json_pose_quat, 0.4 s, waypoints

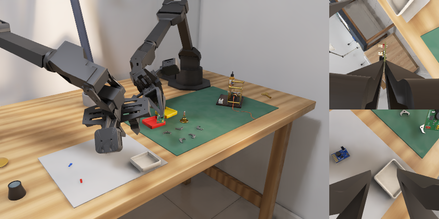R 454 -130 92, -24 49 -84, 68 70 22, 30. L 437 -13 113, 88 -22 -43, -20 64 -75, 0. Camera 971 -452 420, -70 59 -40, 64 77 1
{"right": {"position": [0.454, -0.130, 0.092], "rotation": [0.204, -0.334, -0.899, -0.197], "gripper": 0.030}, "left": {"position": [0.437, -0.013, 0.113], "rotation": [0.441, -0.299, 0.790, -0.305], "gripper": 0.000}}

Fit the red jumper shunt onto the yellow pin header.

{"right": {"position": [0.443, -0.226, 0.054], "rotation": [0.113, -0.218, -0.967, -0.061]}}
